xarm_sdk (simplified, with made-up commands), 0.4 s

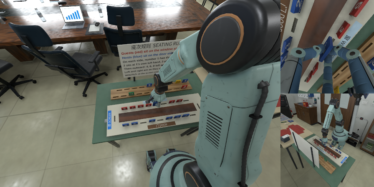R 373 70 86, 0 0 -100, 100 8 0, 3, tips 0 -13 146, 5 5 144, -6 5 144. Base. Camera 43 205 719, 55 -4 -83, -7 -100 0
arm.set_servo_cartesian([373.0, 69.6, 86.2, 179.8, -0.1, 94.6])
arm.set_gripper_position(16)
arm.move_thumb(0.0, -12.6, 145.8)
arm.move_index(5.3, 5.3, 143.8)
arm.move_middle(-5.8, 5.3, 144.1)
base.move(0.0, 0.0, 0.0)

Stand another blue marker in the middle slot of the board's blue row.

arm.set_servo_cartesian([291.4, 46.2, 73.7, 180.2, -0.1, 94.6])
arm.set_gripper_position(105)
arm.move_thumb(0.0, 11.3, 131.8)
arm.move_index(-16.6, -9.8, 124.8)
arm.move_middle(17.2, -9.8, 125.1)
